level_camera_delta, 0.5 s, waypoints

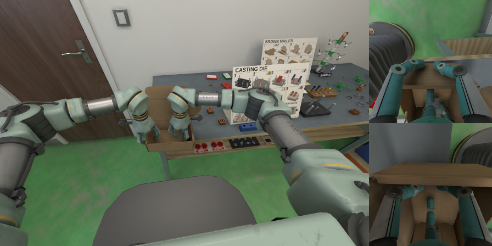R -18 544 411, 0 100 3, -41 3 -91, 32, tips 0 -24 147, 21 12 146, -21 12 147. L -178 529 378, -1 100 0, -56 -1 83, 29, tips 0 15 147, 19 -11 147, -26 -15 148. Base. Head -8 48. Camera 561, 0 74 67, 100 0 0

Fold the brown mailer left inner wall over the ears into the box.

R502516501500500500511t500497500i509512505m499499500 L499489502500500500472t500488493i484509492m518510492 B500500500
